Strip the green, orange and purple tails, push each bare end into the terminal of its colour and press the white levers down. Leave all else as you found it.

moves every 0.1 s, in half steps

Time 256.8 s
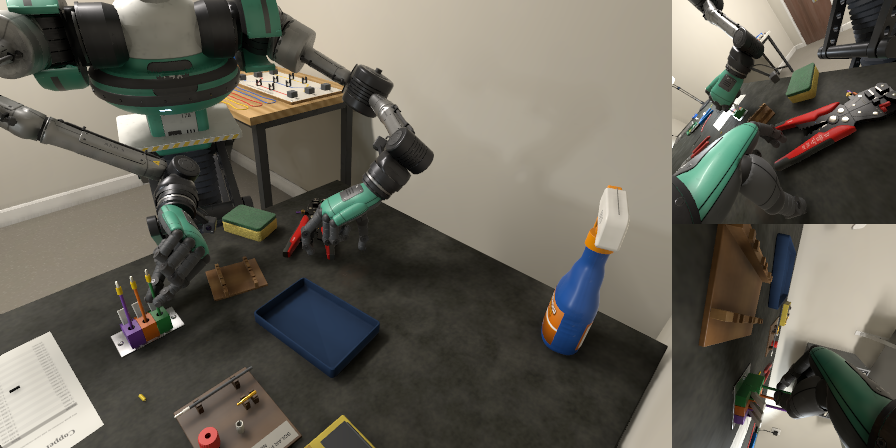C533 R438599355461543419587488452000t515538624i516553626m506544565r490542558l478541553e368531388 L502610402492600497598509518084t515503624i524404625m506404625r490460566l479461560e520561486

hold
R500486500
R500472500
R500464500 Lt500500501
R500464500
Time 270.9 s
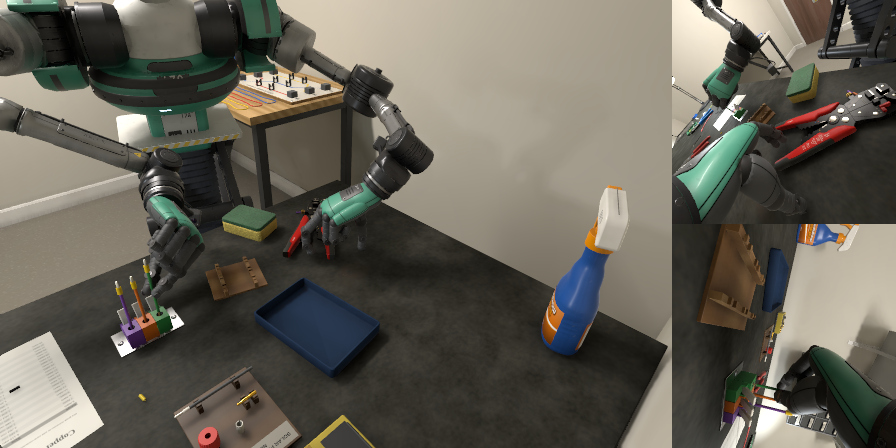C533 R438594356474543414593488466000t515540625i516554626m506544566r490542558l479541553e361528387 L502610402492600497598509518084t515503625i524404625m506404625r490460566l479461560e520561486

R492466501500462500500e408500505 Lt500501499
R492462501500460500500e400492510
R494458501500460500500e405496517
R494460501500460500500e410494521
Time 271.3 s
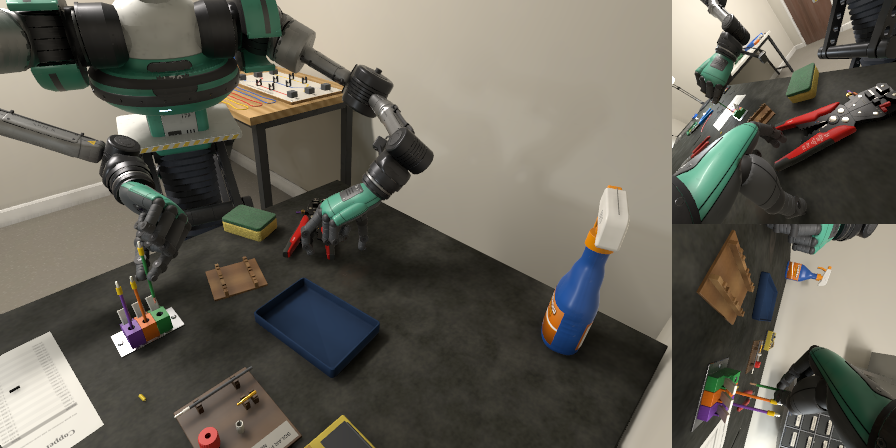C533 R438587356499543410599488493000t515540625i516554626m506544566r490542558l479541553e342527389 L502610402492600497598509518085t515503624i524404625m506404625r490460566l479461560e520561486

R494468499500462500500e422490524
R494488499500464500500e440494522 Lt500499500
R494512499500468498500e454508519 Lt500499501
R494540499502472500500e467524513
